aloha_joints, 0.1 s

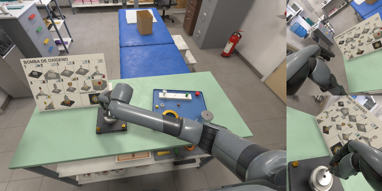R joints 36 16 -58 94 21 -58 30, 541 119 102, 4 8 -100, 74 67 8, 0, tips 16 40 123, 24 56 125, 6 51 123, -13 42 58. L joints -23 71 63 142 82 -103 44, 358 422 456, -1 0 -100, -95 -30 1, 96, tips 17 13 122, 29 -106 123, 6 -107 125, -18 -107 121. Torso joints 769. Base. Head -8 50. Camera 126 -11 679, 63 -9 -77, -14 -99 0
[-0.398, 1.235, 1.101, 2.479, 1.432, -1.806, 0.759, 1.00, 0.017, 0.013, 0.122, 0.029, -0.106, 0.123, 0.006, -0.107, 0.125, -0.018, -0.107, 0.121, 0.626, 0.287, -1.006, 1.639, 0.372, -1.015, 0.516, 0.00, 0.016, 0.040, 0.123, 0.024, 0.056, 0.125, 0.006, 0.051, 0.123, -0.013, 0.042, 0.058, 0.769, 0.000, 0.000, 0.000, -0.138, 0.879]

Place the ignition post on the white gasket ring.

[-0.398, 1.235, 1.101, 2.480, 1.432, -1.806, 0.760, 1.00, 0.017, 0.013, 0.122, 0.029, -0.106, 0.123, 0.006, -0.107, 0.125, -0.018, -0.107, 0.121, 0.624, 0.286, -1.008, 1.634, 0.370, -1.009, 0.515, 0.00, 0.018, 0.046, 0.121, 0.024, 0.051, 0.123, 0.006, 0.050, 0.123, -0.013, 0.042, 0.058, 0.769, 0.000, 0.000, 0.000, -0.136, 0.878]
